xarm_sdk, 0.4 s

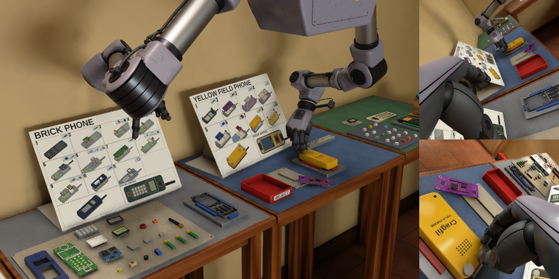R 303 -332 58, 0 -1 -100, -29 96 -1, 10, tips 15 34 125, 21 59 126, 5 59 127, -12 43 56, -28 40 51. L 320 281 293, 0 -17 -98, -18 97 -17, 96, tips 15 12 123, 26 -105 124, 5 -106 125, -16 -106 122, -40 -102 103. Base. Camera -833 987 767, 73 -58 -36, -63 -78 -3
right.set_servo_cartesian([303.5, -331.9, 58.4, -179.4, -0.2, -163.4])
right.set_gripper_position(89)
right.move_thumb(14.6, 33.9, 124.7)
right.move_index(21.5, 58.9, 125.7)
right.move_middle(5.0, 59.1, 126.6)
right.move_ring(-11.8, 43.1, 55.5)
right.move_little(-27.7, 40.0, 50.9)
left.set_servo_cartesian([319.6, 281.0, 293.4, -170.2, -1.9, -170.0])
left.set_gripper_position(850)
left.move_thumb(15.0, 12.0, 123.1)
left.move_index(25.9, -105.5, 124.4)
left.move_middle(5.0, -106.2, 125.3)
left.move_ring(-16.1, -106.3, 121.7)
left.move_little(-39.7, -102.1, 103.2)
base.move(0.0, 0.0, 0.0)

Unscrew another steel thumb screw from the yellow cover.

right.set_servo_cartesian([303.7, -331.7, 59.3, -179.9, -0.1, -216.8])
right.set_gripper_position(178)
right.move_thumb(14.6, 29.1, 124.7)
right.move_index(22.5, 65.0, 125.2)
right.move_middle(5.0, 64.7, 125.5)
right.move_ring(-11.7, 39.9, 63.7)
right.move_little(-27.0, 37.8, 57.6)
left.set_servo_cartesian([319.7, 280.9, 293.4, -170.2, -1.9, -170.0])
base.move(0.1, 0.0, 0.0)
